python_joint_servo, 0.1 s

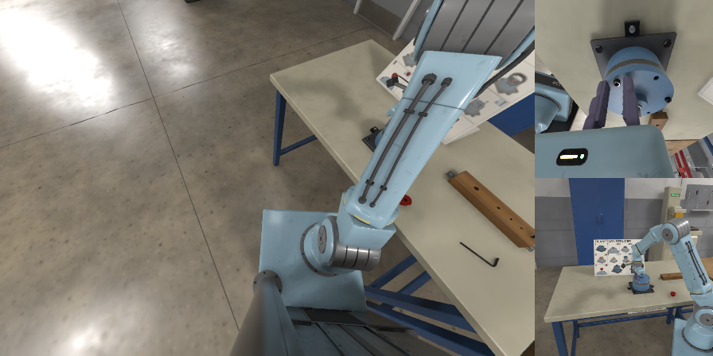R joints 4 25 -33 108 2 60 79, 468 -221 963, 1 1 -100, 63 -77 0, 21. Torso joints 463. Camera 1 188 1429, 43 3 -90, 6 -100 0
arm.servo_j([0.064, 0.445, -0.575, 1.879, 0.033, 1.054, 1.380])
arm.gripper.move(0.021)
torso.move(0.463)

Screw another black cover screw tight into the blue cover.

arm.servo_j([0.150, 0.422, -0.441, 1.879, -0.041, 1.034, 0.967])
